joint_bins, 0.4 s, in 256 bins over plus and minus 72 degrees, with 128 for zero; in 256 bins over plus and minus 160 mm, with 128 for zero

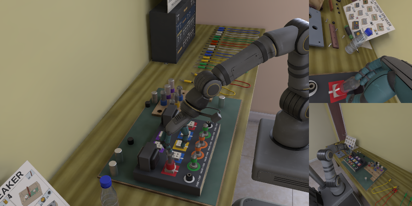R joints -48 7 -8 105 0 30 1, 410 319 149, 0 0 -100, 77 64 0, 31, tips 13 17 105, 18 61 106, 3 61 105. Torso joints 460. Base. Camera 194 988 781, 32 -77 -55, -94 -35 -5

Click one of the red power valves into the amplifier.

128 130 128 130 129 125 128 96 128 129 128 127 128 128 128 128 128 128 128 128 128
